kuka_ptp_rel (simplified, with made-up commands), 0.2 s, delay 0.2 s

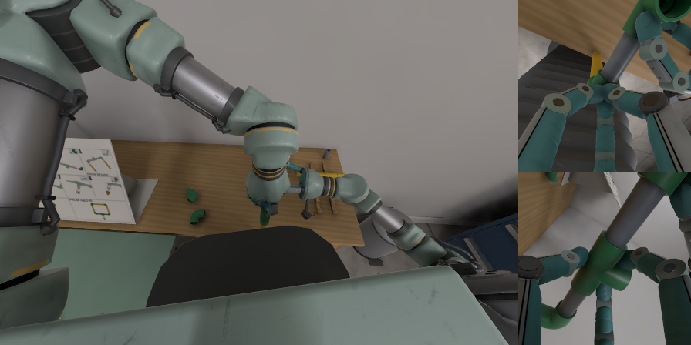R joints 6 45 -23 123 -75 42 101, 389 -80 175, 28 96 0, -1 0 100, 29, tips 0 -25 146, 16 11 145, -20 11 145. L joints 118 0 -108 123 -96 72 49, 301 -53 195, 2 -1 -100, 69 -72 2, 0, tips 0 4 146, 3 -5 146, -7 -3 145. Torso joints 374. Base. Head -7 53. Camera 98 -11 601, 60 -7 -80, -12 -99 0

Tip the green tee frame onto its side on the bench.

R: PTP_REL {A1 -0.03, A2 0.01, A3 -0.01, A4 0.06, A5 -0.04, A6 -0.04, A7 0.03}
R: GRIP(14.9)
L: PTP_REL {A1 1.15, A2 1.14, A3 0.97, A4 0.36, A5 1.36, A6 0.84, A7 -1.33}
L: GRIP(15.6)
L: SET_thumb({thumb_x 0.0, thumb_y 45.1, thumb_z 19.0})
L: SET_index({index_x 49.0, index_y -28.1, index_z 31.0})
L: SET_middle({middle_x -46.1, middle_y -27.0, middle_z 29.0})
